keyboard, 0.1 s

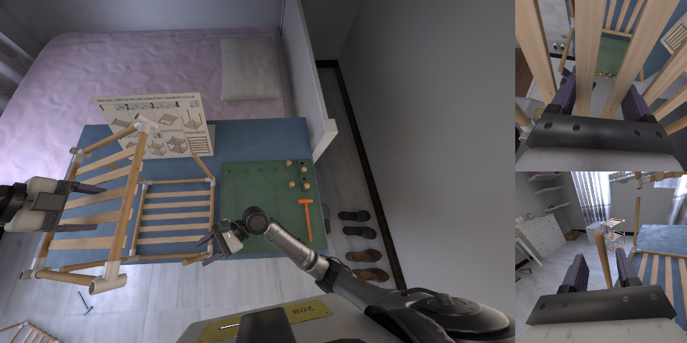R -154 544 -38, -85 0 -52, -52 0 85, 45. L -378 396 63, 48 88 4, -4 -2 100, 70. Base. Camera 785, 0 93 36, 100 0 0

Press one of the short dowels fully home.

L> f9 s1 x10
